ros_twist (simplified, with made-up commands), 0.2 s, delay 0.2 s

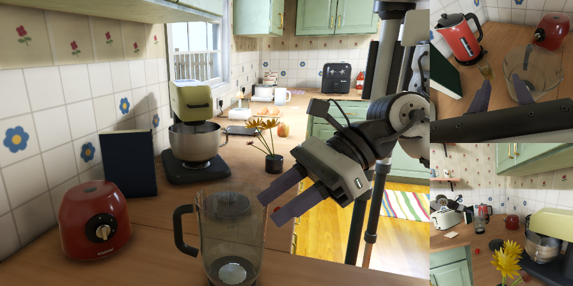R 760 -145 195, 64 -53 -56, -58 -81 9, 40. Camera 1101 37 419, -72 -62 -31, -64 76 -2

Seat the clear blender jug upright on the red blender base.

twist: {linear: {x: 0.069, y: -0.055, z: -0.065}, angular: {x: 0.00, y: 0.00, z: 0.00}}
gripper: {position: 0.040}
